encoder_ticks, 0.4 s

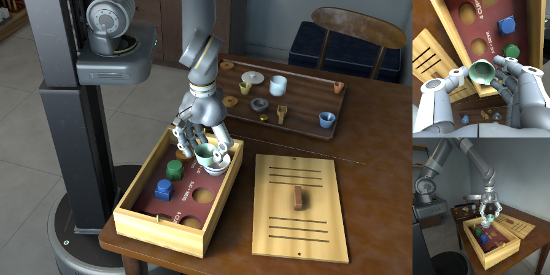R joints 2 30 -58 124 28 50 119, 341 -350 160, 5 -4 -100, -77 64 -6, 54, tips 0 -39 176, 30 33 178, 0 38 178, -30 33 178. Torso joints 731. Base. Camera 357 -1231 936, -1 77 -64, 100 2 1
2074,2394,1389,3455,2366,2620,3405,54,0,-39,176,30,33,178,0,38,178,-30,33,178,731,0,0,2048

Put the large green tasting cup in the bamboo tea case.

2209,2507,1382,3330,2408,2707,3463,38,0,-33,175,30,32,178,0,31,178,-30,33,178,731,0,0,2048
